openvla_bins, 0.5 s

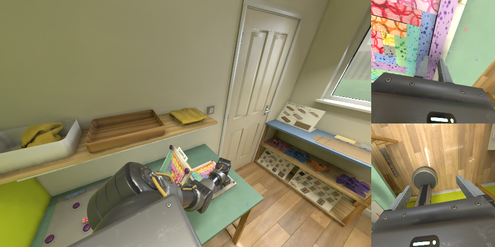R 493 413 65, 0 88 47, 49 41 -77, 110. L 243 442 877, 0 88 47, 49 41 -77, 25. Base. Head 61 28. Camera 848, 0 -88 -47

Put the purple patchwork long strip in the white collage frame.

128 128 128 128 128 128 255 128 131 131 128 128 128 42 128 128 128 128 128
